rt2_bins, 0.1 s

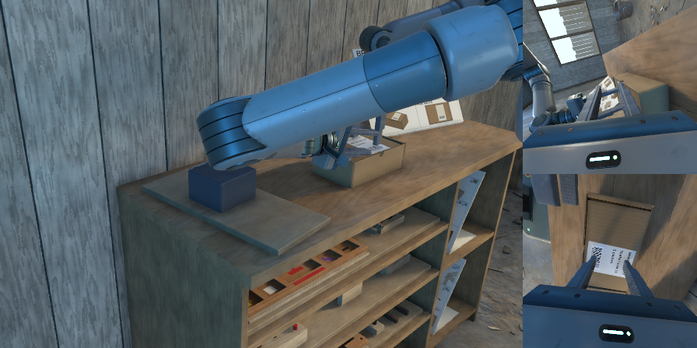R 617 -48 96, 0 0 -100, 99 16 0, 65. L 516 47 131, 13 -96 -24, 7 25 -96, 40. Base. Camera -346 960 583, 75 -52 -41, -56 -83 3

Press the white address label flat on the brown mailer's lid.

0 128 128 125 128 128 128 126 128 128 128 128 128 128 175 128 128 128
